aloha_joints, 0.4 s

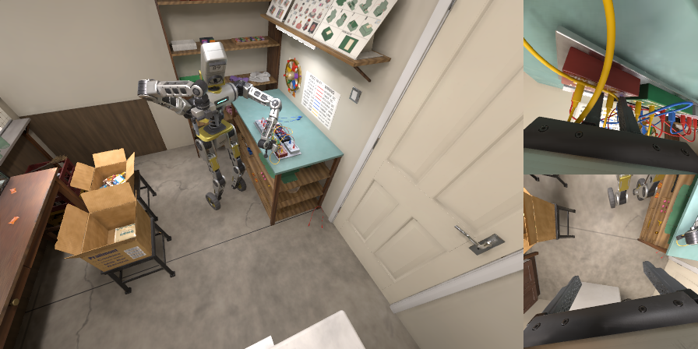R joints -15 135 39 98 -45 97 -147, 370 -283 1263, 0 0 -100, 0 100 0, 110. L joints 81 18 -125 86 -112 104 -14, 421 259 859, 1 81 -58, -100 1 0, 26. Torso joints 461. Base. Camera 1193 -726 1882, -47 49 -73, 71 71 2
[1.422, 0.311, -2.190, 1.492, -1.949, 1.822, -0.247, 0.23, -0.268, 2.356, 0.675, 1.708, -0.780, 1.694, -2.573, 1.00, 0.461, 0.000, 0.000, 0.000]

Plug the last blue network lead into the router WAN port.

[1.488, 0.416, -2.132, 1.611, -1.922, 1.764, -0.271, 0.23, -0.268, 2.356, 0.675, 1.710, -0.780, 1.694, -2.572, 1.00, 0.462, 0.000, 0.000, 0.000]
